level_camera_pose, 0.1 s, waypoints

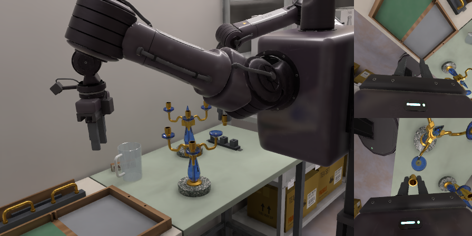R 148 397 1222, -2 100 -2, -88 -1 47, 22. L -216 327 858, 1 100 0, 16 0 99, 35. Base. Camera 638, -2 30 95, 100 6 0
R537599556498600498412499547022 L446582465501600500516500599035 B500500500

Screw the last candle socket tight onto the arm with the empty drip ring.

R533599553497600498409498541017 B500499500
